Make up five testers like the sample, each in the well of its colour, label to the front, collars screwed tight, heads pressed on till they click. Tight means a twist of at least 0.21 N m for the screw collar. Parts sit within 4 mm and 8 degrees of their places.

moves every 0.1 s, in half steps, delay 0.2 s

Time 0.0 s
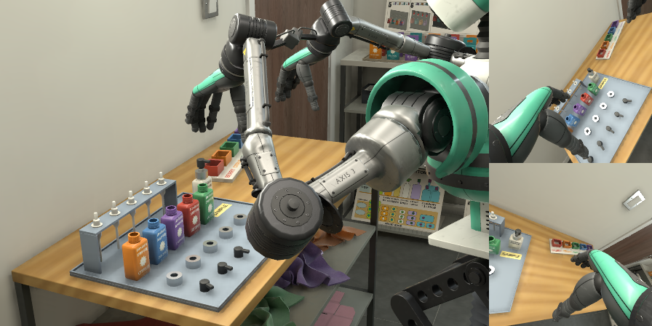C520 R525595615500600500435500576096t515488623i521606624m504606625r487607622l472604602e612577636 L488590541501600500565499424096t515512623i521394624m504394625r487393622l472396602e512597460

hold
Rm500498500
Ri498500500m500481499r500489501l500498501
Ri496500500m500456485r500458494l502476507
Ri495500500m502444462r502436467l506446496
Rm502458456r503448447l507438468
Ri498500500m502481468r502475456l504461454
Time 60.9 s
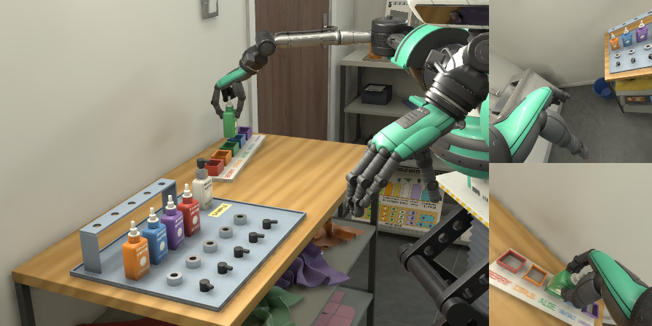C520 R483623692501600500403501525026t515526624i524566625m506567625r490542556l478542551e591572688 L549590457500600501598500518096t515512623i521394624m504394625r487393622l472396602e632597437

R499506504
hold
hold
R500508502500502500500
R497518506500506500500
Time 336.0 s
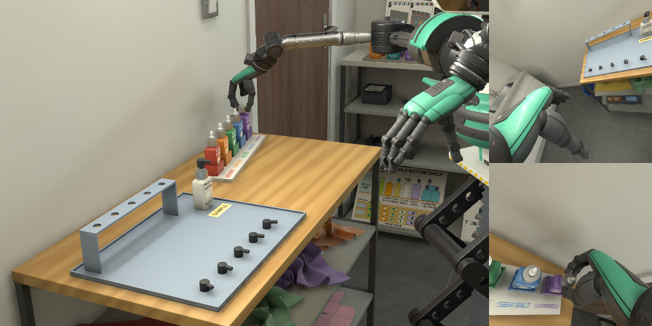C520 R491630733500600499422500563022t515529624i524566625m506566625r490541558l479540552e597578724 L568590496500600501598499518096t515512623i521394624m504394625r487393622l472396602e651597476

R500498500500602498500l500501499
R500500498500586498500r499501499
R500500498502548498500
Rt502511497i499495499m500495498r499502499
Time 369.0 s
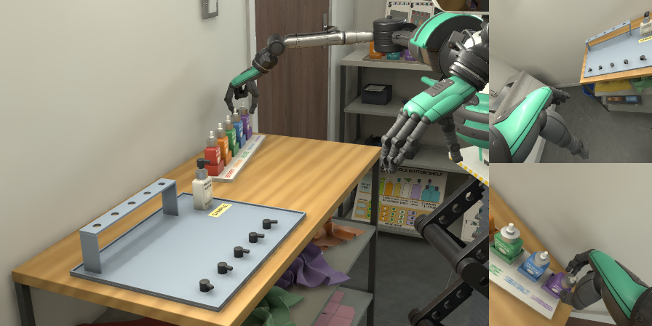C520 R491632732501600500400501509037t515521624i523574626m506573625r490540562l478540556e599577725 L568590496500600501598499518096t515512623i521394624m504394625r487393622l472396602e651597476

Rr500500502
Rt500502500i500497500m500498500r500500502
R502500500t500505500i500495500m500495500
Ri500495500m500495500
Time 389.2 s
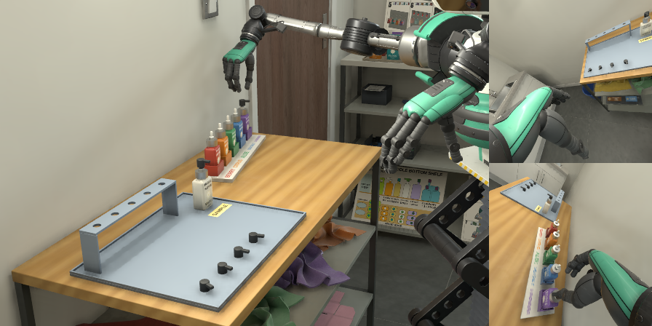C520 R491611726499600493436494423030t515524624i524569625m507569625r490540566l478539560e577577713 L568590497500600501598499518096t515512623i521394624m504394625r487393622l472396602e651597476

R504518389
R504520389500500502500
R504520389
R506518389500500500500
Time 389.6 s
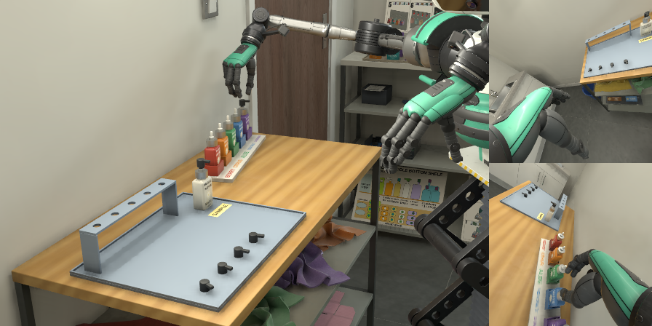C520 R492612705499600494436495423030t515524625i524569625m507569625r490540566l478539560e587579720 L568590496500600501598499518096t515512623i521394624m504394625r487393622l472396602e651597476

R504518389500500500500
R504520391
R504520391500500500500e483502491
R504518391
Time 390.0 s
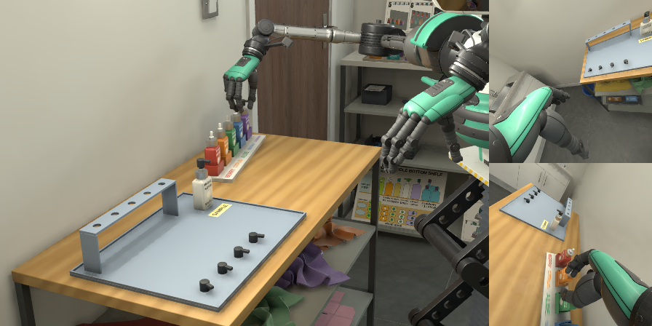C520 R494616682499600495436496424030t515524625i524569625m507569625r490540566l478539560e589580720 L568590496500600501598499518096t515512623i521394624m504394625r487393622l472396602e651597476

R504516389502502500500
R506520389
R506518391
R504518391
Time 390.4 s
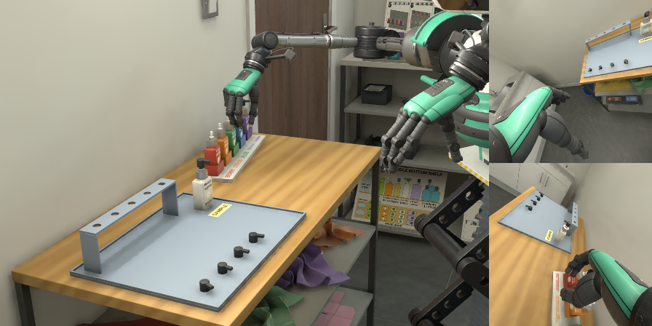C520 R495621659500600496435497424030t515524625i524569625m507569625r490540566l478539560e583581717 L568590496500600501598499518096t515512623i521394624m504394625r487393622l472396602e651597476

R504520391502500500500e450510460
R506520391e449506456
R506518391
R506518389
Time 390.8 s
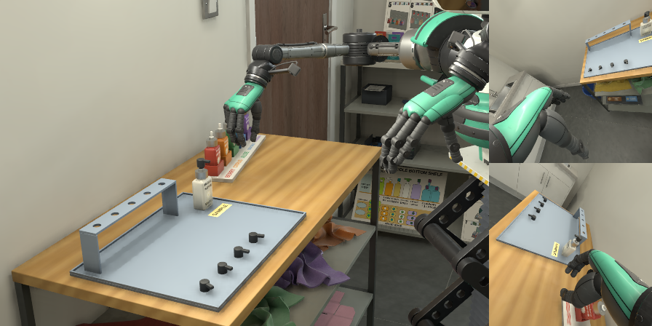C520 R496625635500600497435498424030t515524625i524569625m507569625r490540566l478539560e574584710 L568590496500600501598499518096t515512623i521394624m504394625r487393622l472396602e651597476

R504518391502500500500
R504520391
R506518391
R506518391e459506425
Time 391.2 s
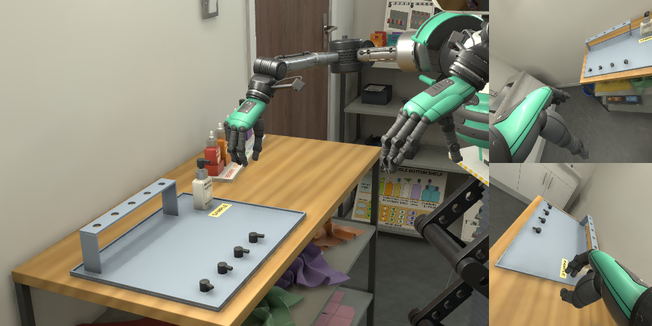C520 R497629612500600498435499424030t515524625i524569625m507569625r490540566l478539560e563587698 L568590496500600501598500518096t515512623i521394624m504394625r487393622l472396602e651597476

R506518391502502502500
R504518391
R504520391
R505524395500500500500
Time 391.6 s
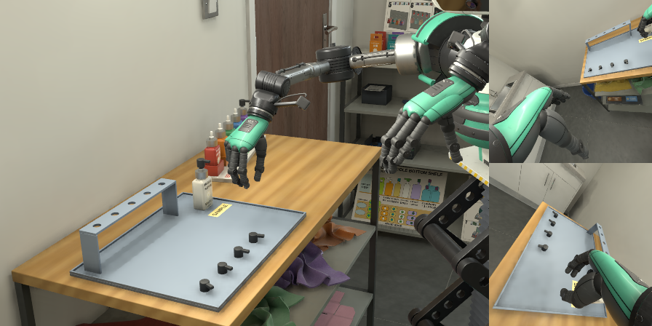C520 R498633589500600499434500424030t515524625i524569625m507569625r490540566l478539560e554589682 L568590496500600501598499518096t515512623i521394624m504394625r487393622l472396602e651597476

R506532403e486508412
R504538423
R501538453500500502500
R500532478
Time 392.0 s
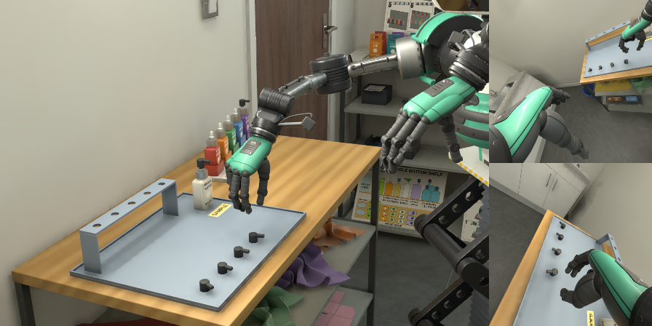C520 R499639566501600500434501425030t515524625i524569625m507569625r490540566l478539560e550591662 L568590496500600501598499518096t515512623i521394624m504394625r487393622l472396602e651597476

hold
hold
R502500502
hold
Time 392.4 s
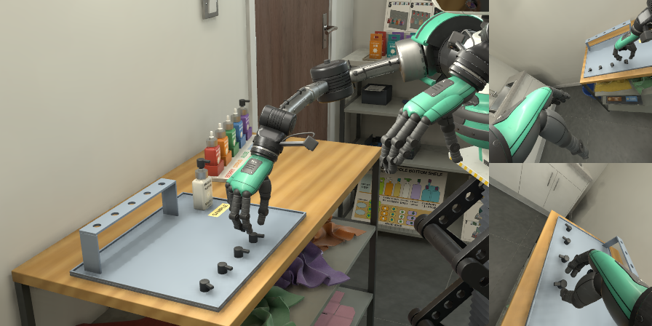C520 R499645559500600500434500425030t515524625i524569625m507569625r490540566l478539560e550594655 L568590496500600501598499518096t515512623i521394624m504394625r487393622l472396602e651597476

R500506500
R500516500
R502526500
R502528502
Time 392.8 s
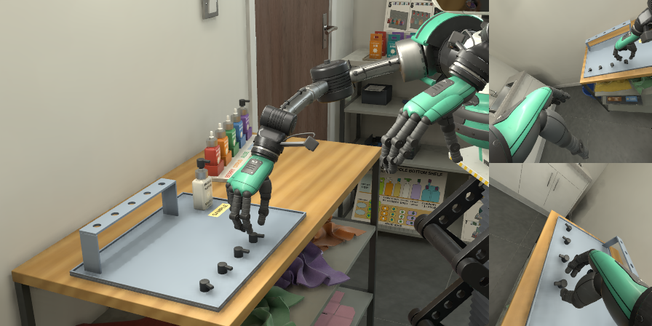C520 R500645559500600500434500425030t515524625i524569625m507569625r490540566l478539560e550594656 L568590496500600501598499518096t515512623i521394624m504394625r487393622l472396602e651597476

R500522502
R500512502
hold
hold
